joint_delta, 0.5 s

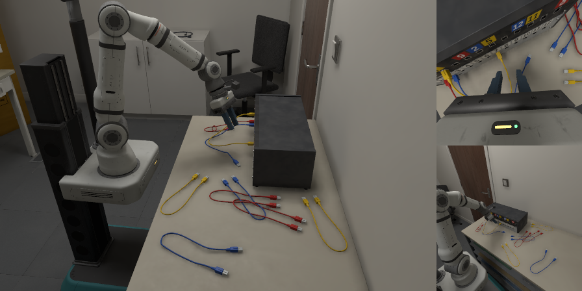R joints -24 5 125 -32 35 67, 500 124 130, 42 -14 -90, -34 -94 0, 30. Torso joints 370. Base. Camera 629 -1067 745, -13 85 -51, 99 15 -1

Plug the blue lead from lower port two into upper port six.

R595514539425446561500 B500500500
